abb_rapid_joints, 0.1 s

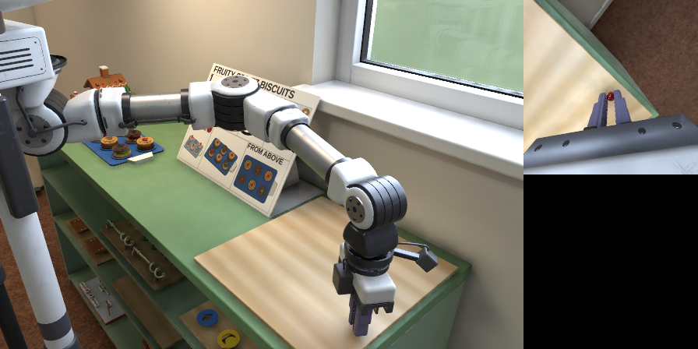R joints 37 94 98 76 85 83 110, 407 -589 32, 0 0 -100, -67 -74 0, 14. Torso joints 619. Camera -80 -787 560, 69 56 -46, 64 -77 0
MoveAbsJ [36.8,93.7,98.3,75.9,84.7,82.7,110.3], vmax, fine, tool0;
g_MoveTo 13.6;
Set_torso [618.9];

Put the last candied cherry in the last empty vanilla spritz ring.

MoveAbsJ [35.2,95.6,96.9,78.0,83.4,84.3,109.4], vmax, fine, tool0;
g_MoveTo 11.4;
